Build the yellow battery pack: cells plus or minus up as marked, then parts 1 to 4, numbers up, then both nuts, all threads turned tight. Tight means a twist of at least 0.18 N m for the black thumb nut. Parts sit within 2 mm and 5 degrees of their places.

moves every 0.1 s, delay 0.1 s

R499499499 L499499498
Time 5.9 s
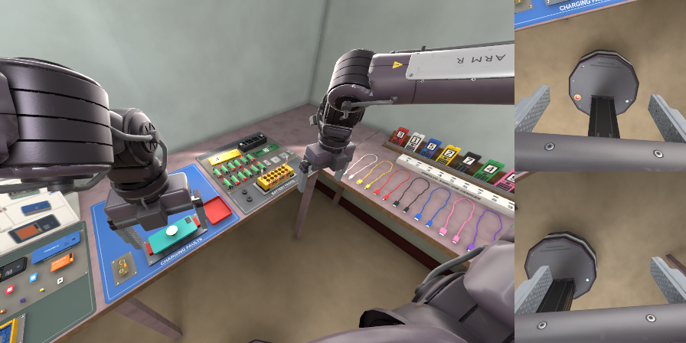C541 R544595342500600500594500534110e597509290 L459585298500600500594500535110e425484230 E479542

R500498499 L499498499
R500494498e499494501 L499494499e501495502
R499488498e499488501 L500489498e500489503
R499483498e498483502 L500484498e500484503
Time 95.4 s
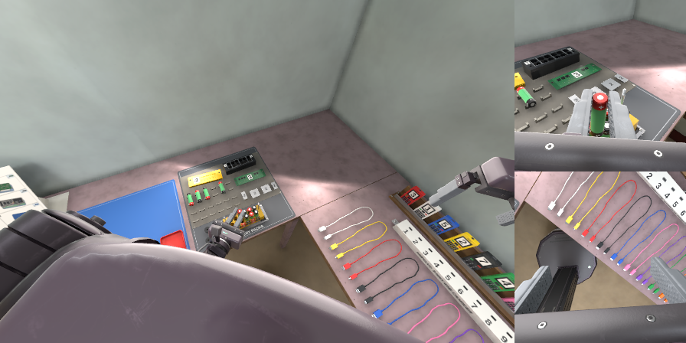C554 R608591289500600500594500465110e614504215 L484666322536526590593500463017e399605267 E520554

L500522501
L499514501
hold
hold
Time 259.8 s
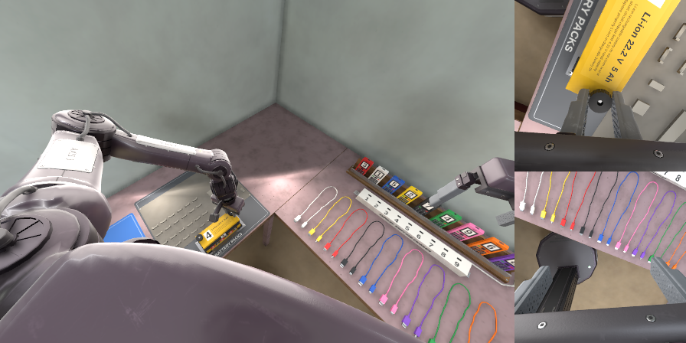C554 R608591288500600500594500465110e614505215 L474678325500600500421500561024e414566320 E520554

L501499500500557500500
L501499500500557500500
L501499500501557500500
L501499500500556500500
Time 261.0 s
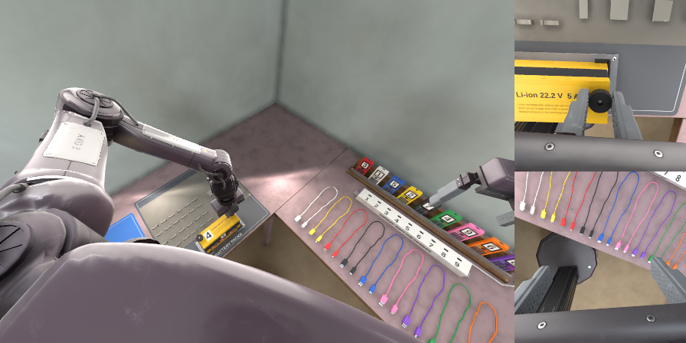C554 R608591288500600500594500465110e614505214 L474678325500600500579500562024e419559323 E520554

L501499499500491500507
L501499499500473500500
L501499499500453500500
L500499499500444500500e495509496
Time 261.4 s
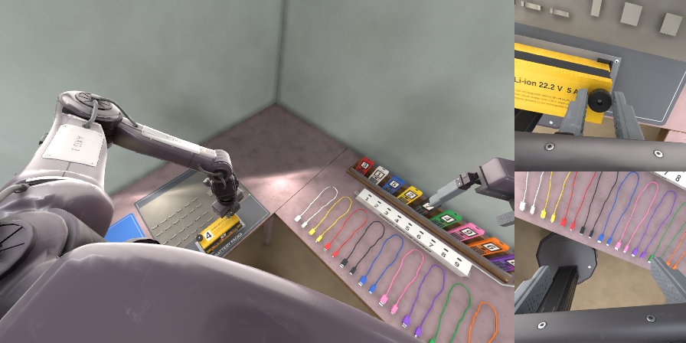C554 R608591288500600500594500465110e614505214 L475678325500600500558500582033e418560322 E520554

L499500499500443500500
L499500499501444500500
L499500499501444500500
L499499499500444500500
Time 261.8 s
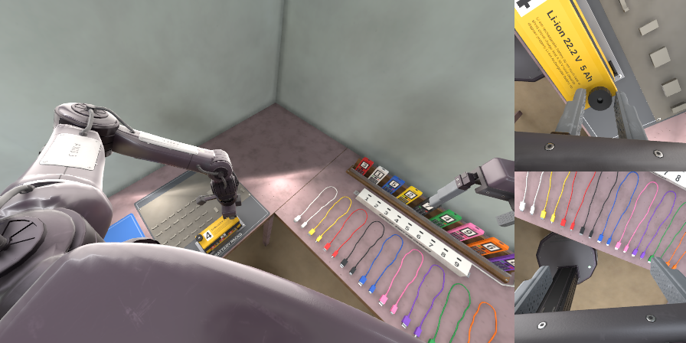C554 R608591288500600500594500465110e614505214 L475678325500600500465500594031e414566319 E520554

L499499500500443500500e497507497
L499500499500443500500
L500500499500444500500
L499499499501444500500
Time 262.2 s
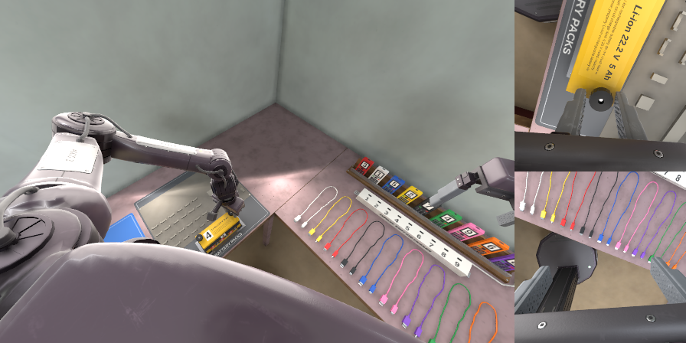C554 R608591288500600500594500465110e614505214 L474678325500600499406500534031e412569317 E520554

L499499499501444500500e498505497
L500499499500444500500
L500500500500443500500
L499500499500444500500
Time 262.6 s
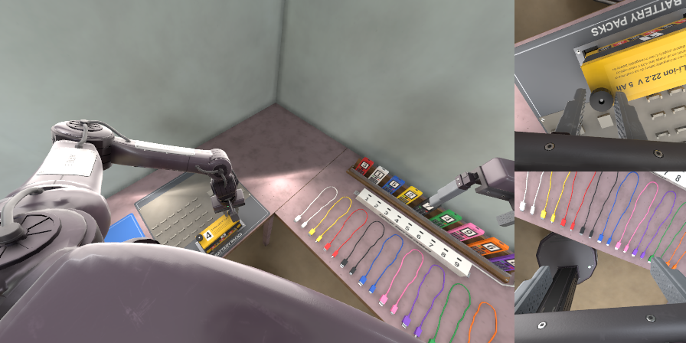C554 R608591288500600500594500465110e614505215 L475678325500600500413500450031e410572315 E520554

L499499499500444500500
L499499499500444500500
L499500499501443500500e499506497
L499500499501443500500
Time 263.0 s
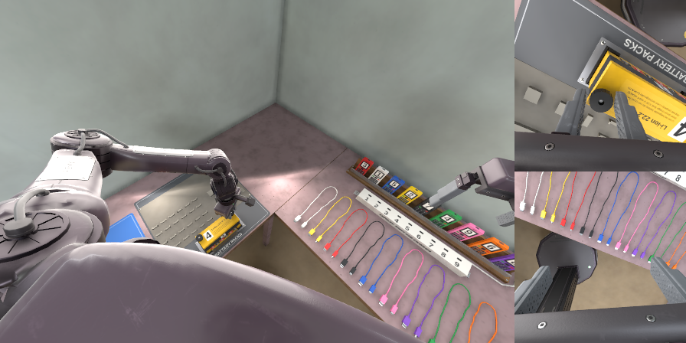C554 R608591288500600500594500465110e614505214 L474678325500600500481500402031e409575313 E520554

L500499499500444500500
L500500499500444500500
L500500499500444500500e500506497
L500500499500444499500
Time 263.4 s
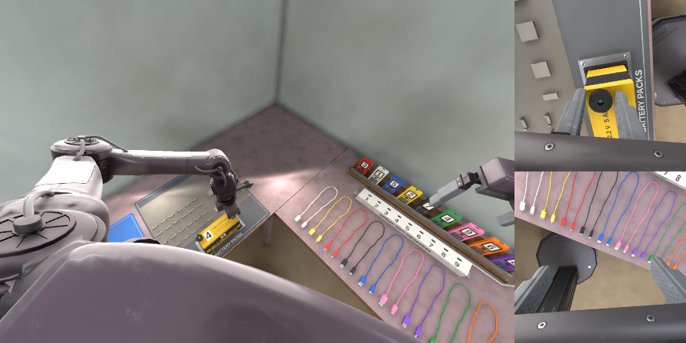C554 R608591288500600500594500465110e614505214 L474678325500600500554500416031e408578311 E520554

L500499499500444500500
L499499498500444500500
L499499499500448500500e500504498
L499500499500467500500
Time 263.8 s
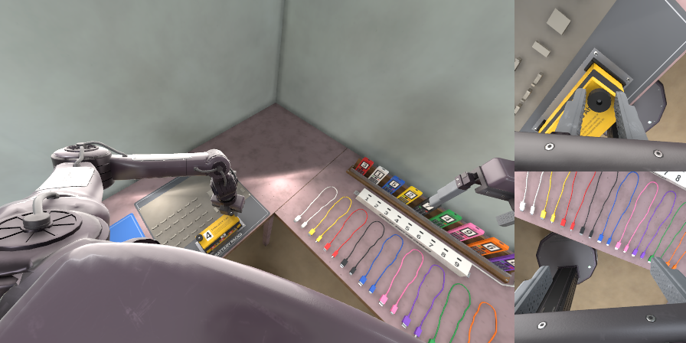C554 R608591288500600500594500465110e614505215 L474678325500600500600500494031e407581309 E520554

hold
hold
hold
L500499499500502500493
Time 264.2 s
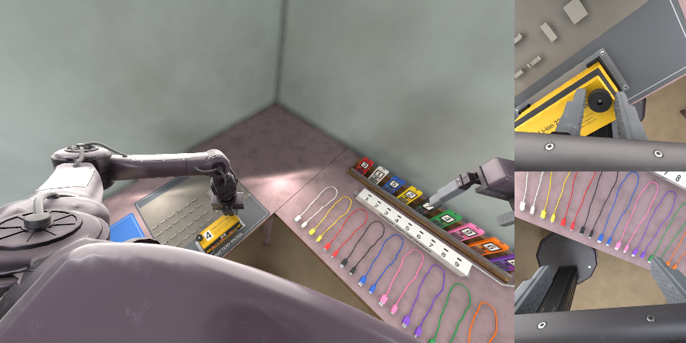C554 R608591288500600500594500465110e614505215 L474678325500600500600500504031e407581309 E520554

L499499499500508500500
L499499499500527500500
L499500499500546500500
L500500499500554500493
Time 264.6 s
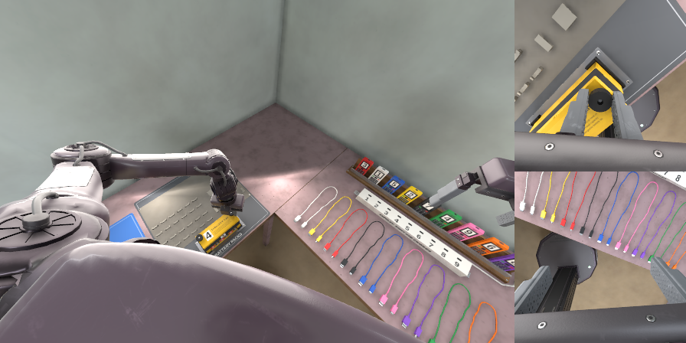C554 R608591288500600500594500465110e614505215 L474678325500600500597500475025e407581309 E520554

L500500500500556500500e503492507
L500500500500557500500
L500500500500556500500
L500500500500556500500
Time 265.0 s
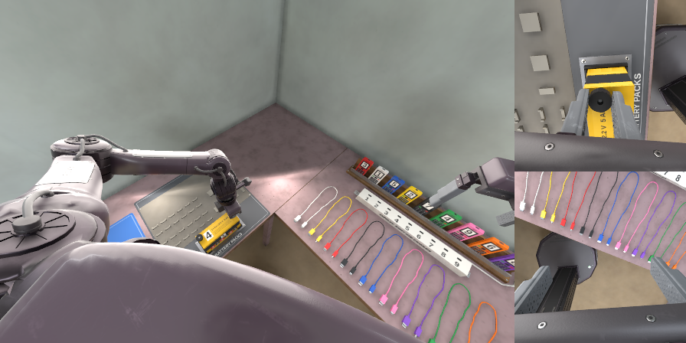C554 R608591288500600500594500465110e614505215 L474678325500600500535500406024e408577312 E520554

L500500500500556500500
L500500500500556500500e504492506
L500500500500556500500
L500500500500556500500
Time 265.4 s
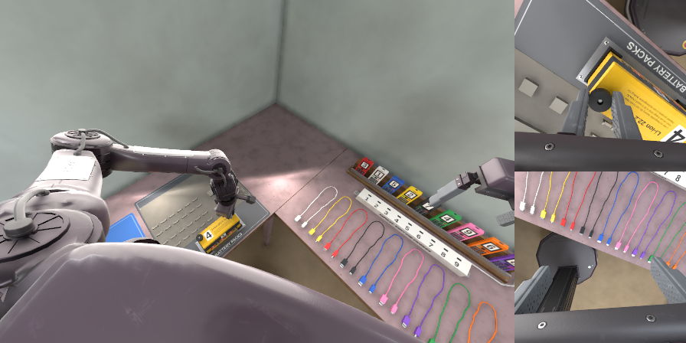C554 R608591288500600500594500465110e614505215 L474678325500600500451500413024e409574314 E520554

L500500500500556500500
L500500500500557500500
L500500500500557500500e506492507
L500500500500556500500
